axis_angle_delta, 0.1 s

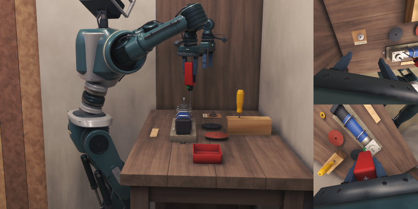R 390 -151 268, 1 1 -100, -52 86 0, 42. L 582 4 279, 0 -1 -100, -78 -62 0, 78. Base. Camera -496 -1704 448, 41 89 -18, 91 -42 0

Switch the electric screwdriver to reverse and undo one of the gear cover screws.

right position: 0.0 -0.1 -0.7; rotation: 0.03 0.97 -0.24 0.4; gripper: 3.2
left position: 0.1 0.0 0.0
base: 0.0 0.0 0.0
